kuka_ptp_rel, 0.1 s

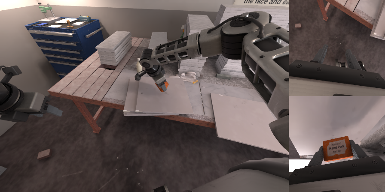R joints 98 26 -123 78 79 -78 -41, 547 -253 914, 15 -44 -89, 99 14 10, 73. L joints 51 57 -44 125 66 -96 39, 426 228 1001, 33 -9 -94, -26 -97 0, 55. Torso joints 444. Base. Head -17 46. Camera 117 -24 1318, 66 -20 -72, -29 -96 0

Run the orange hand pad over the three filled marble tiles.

R: PTP_REL {A1 -1.68, A2 0.37, A3 0.76, A4 -0.20, A5 -4.68, A6 -0.74, A7 -4.15}
R: GRIP(70.8)
